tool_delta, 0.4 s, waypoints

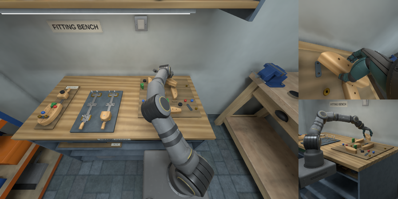R 145 514 652, -4 97 23, 66 -15 73, 39, tips 12 13 104, 18 63 105, 4 65 105. Base. Head 0 49. Camera 623, 0 76 65, 100 0 0

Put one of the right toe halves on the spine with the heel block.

R495392474489489569485t501520496i499488498m500493498 B500500500
